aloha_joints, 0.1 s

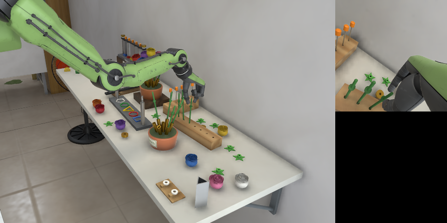R joints 39 9 58 -63 11, 683 -258 987, -4 0 -100, 97 -25 -4, 8, tips 15 30 124, 16 63 126, 6 43 74, -10 40 66. Torso joints 881. Base. Camera -199 -951 1492, 65 61 -45, 69 -72 2
[0.675, 0.151, 1.014, -1.100, 0.195, 0.09, 0.015, 0.030, 0.124, 0.016, 0.063, 0.126, 0.006, 0.043, 0.074, -0.010, 0.040, 0.066, 0.881, 0.000, 0.000, 0.000]

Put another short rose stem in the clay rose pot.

[0.671, 0.151, 1.005, -1.086, 0.195, 0.08, 0.016, 0.030, 0.124, 0.015, 0.063, 0.125, 0.006, 0.043, 0.073, -0.010, 0.040, 0.065, 0.881, 0.000, 0.000, 0.000]
